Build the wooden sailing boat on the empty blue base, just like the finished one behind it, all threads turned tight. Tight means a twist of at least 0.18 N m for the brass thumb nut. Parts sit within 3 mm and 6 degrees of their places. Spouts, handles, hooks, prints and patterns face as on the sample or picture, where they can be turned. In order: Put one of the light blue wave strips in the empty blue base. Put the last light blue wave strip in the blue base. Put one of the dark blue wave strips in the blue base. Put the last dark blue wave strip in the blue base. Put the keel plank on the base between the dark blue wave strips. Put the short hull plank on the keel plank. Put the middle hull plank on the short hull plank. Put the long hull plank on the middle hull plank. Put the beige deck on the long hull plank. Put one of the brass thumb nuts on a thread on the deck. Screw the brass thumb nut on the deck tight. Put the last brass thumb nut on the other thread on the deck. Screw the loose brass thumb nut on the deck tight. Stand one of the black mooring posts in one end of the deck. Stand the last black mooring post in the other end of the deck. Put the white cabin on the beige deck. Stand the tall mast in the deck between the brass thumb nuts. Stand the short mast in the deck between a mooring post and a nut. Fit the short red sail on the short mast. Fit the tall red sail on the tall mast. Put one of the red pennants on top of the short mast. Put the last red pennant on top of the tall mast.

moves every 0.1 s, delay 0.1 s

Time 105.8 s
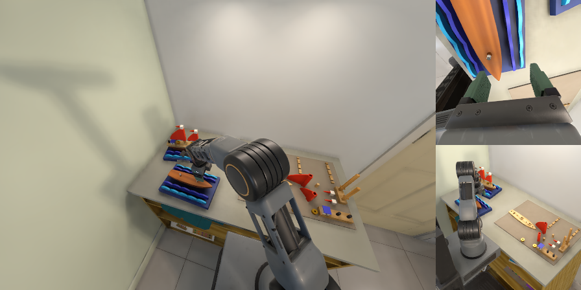C546 R488657356505599510532488594075e522557293

R554508506498500500500
R553507506498500500500
R554507507497500500500
R554508507
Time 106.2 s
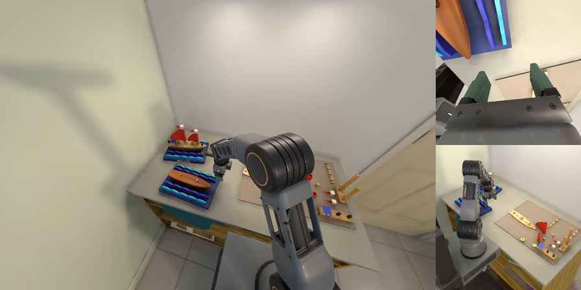C546 R511660359504600507531492595075e532556296

R553508506498501500500
R553508506498501500500
R554508507498501501500
R554507507498501501500
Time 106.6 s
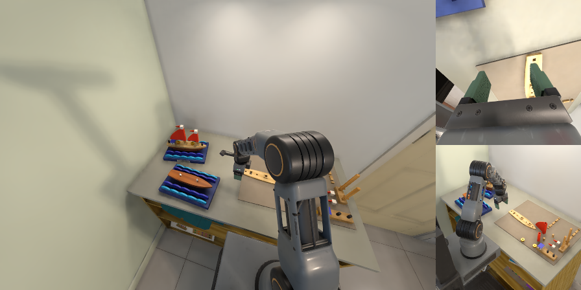C546 R532664362504600504532495595075e540556298

R553507506499501501500
R552508506499501501500
R551511507499500501500
R547515506499500501500
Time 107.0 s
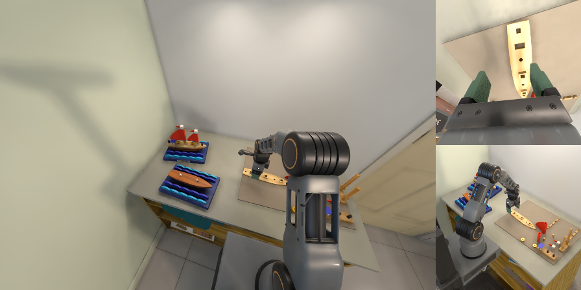C546 R558667365501600501533499594075e554561303

R532522504
R515526502500500500500
R505518501
hold
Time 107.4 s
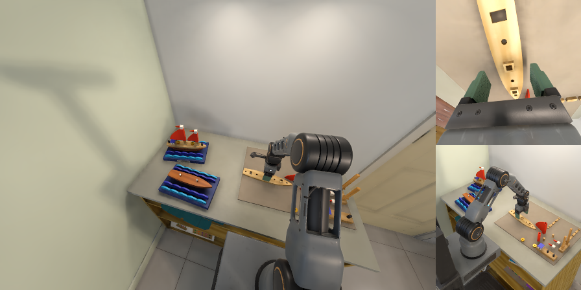C546 R570677366500600500533500594075e560567308

hold
hold
R499500500
hold
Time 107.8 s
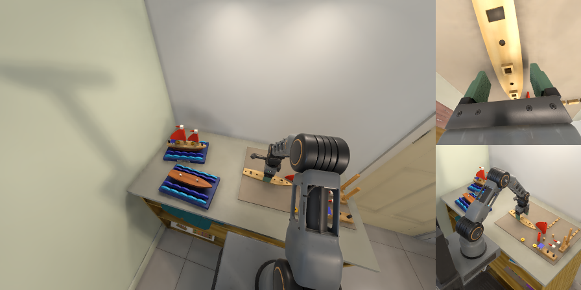C546 R570677366500600500533500594075e559567308

hold
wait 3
R500508500
R500516500
R500519500
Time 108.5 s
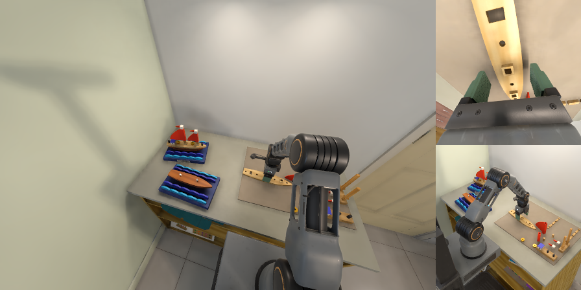C546 R570680366500600500533500594075e560569310

R500517500
R500510500
hold
hold
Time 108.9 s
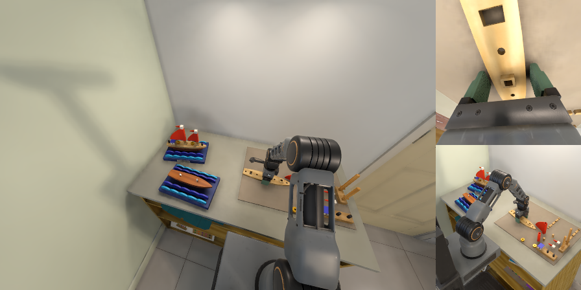C546 R570685366500600500533500594075e560572312

R500499500500500500460
R500500500500500500460
R500500500500500500460
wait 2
R500500500500500500460
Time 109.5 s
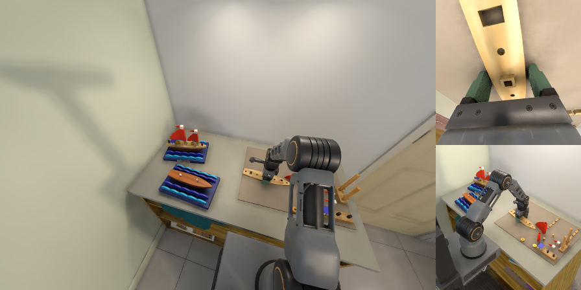C546 R570685366500600500533500594063e560572312

R500500500500500500460
R500500500500500500490
R500500500500500500490
R500500500500500500490
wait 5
R496485499
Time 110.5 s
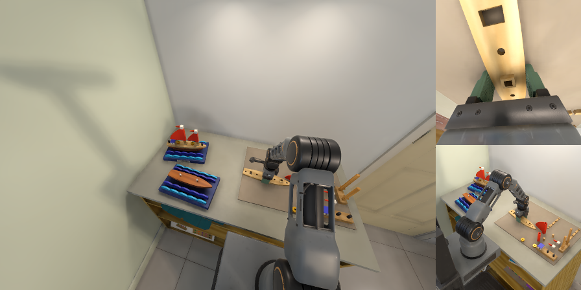C546 R570685366500600500533500594058e560572312

R489471499
R473470497
R458478495
R449484495
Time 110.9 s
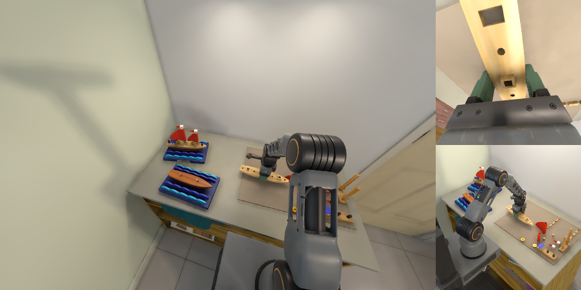C546 R559674365500600500533500594058e553564306

R447487494500499500500
R447488494
R447488494500499501500
R447488494
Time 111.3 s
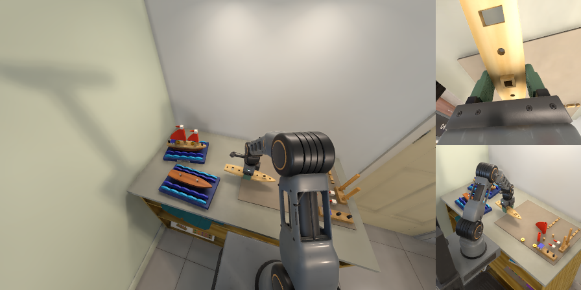C546 R539669363501600500532499595058e545560303

R447488495500499500500
R447488495
R447489495500499501500
R447489495
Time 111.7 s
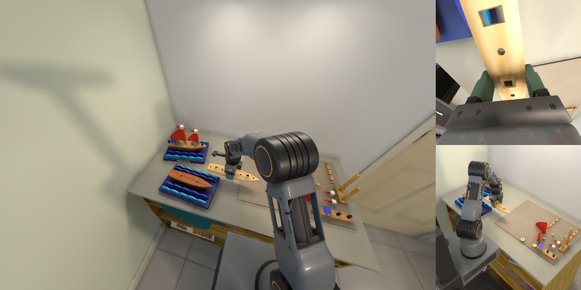C546 R512664360501600501531499595058e532559299

R447489495
R447488494
R448488494500501500500
R447488495
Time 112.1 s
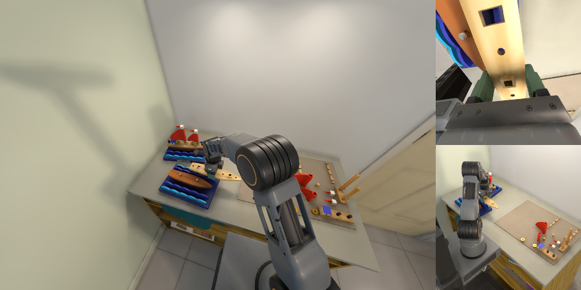C546 R489659358501600501531499595058e522560296

R447489495500501500500
R448492495500502501500
R451496495500502501500
R466510496
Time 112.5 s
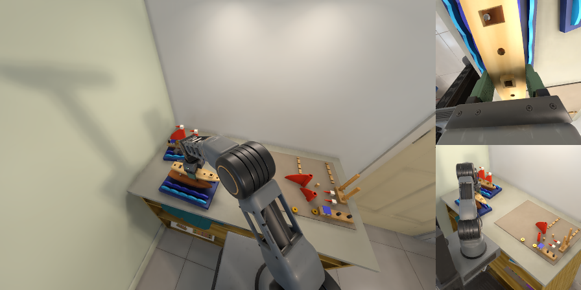C546 R466655355500600501534499594058e512566296

R482521498500501500500
R495517500
hold
hold
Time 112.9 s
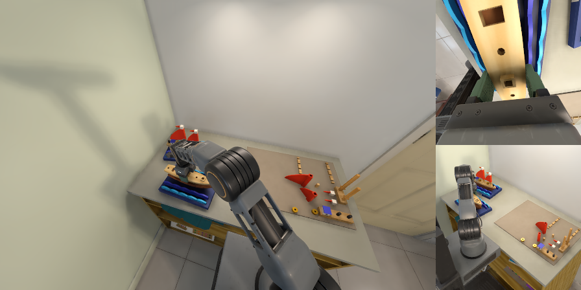C546 R462661355500600501535499594058e508570297

hold
R500500500
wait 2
R500503500
R500506500
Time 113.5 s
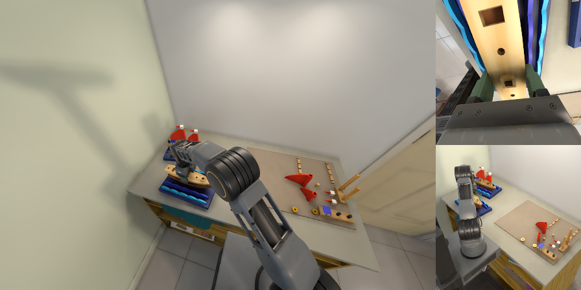C546 R461662355500600501535499594058e508571297

R500508500
R500508500
R500508500
R500507500
